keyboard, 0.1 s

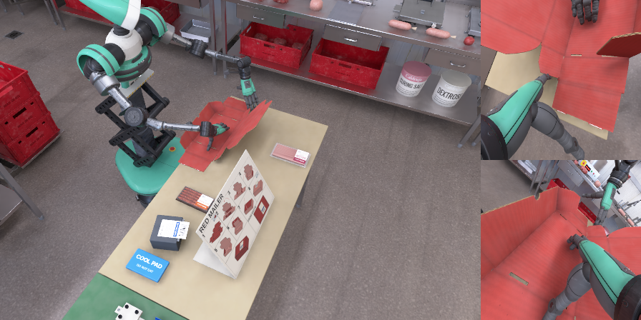R -121 1320 1249, 2 100 4, 38 -5 92, 96, tips 15 -37 105, 21 130 107, 5 118 110, -13 131 104, -31 124 85. L 30 1286 1545, -11 95 28, -35 -31 89, 96, tips 22 31 114, 19 -141 98, 4 -153 102, -18 -145 98, -38 -123 85. Base. Camera 2119, 1 77 64, 100 -1 0

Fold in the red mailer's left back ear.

R> r1 middle 0 2 0 L> a16 r9 w1 i1 q1 index 3 -1 -1
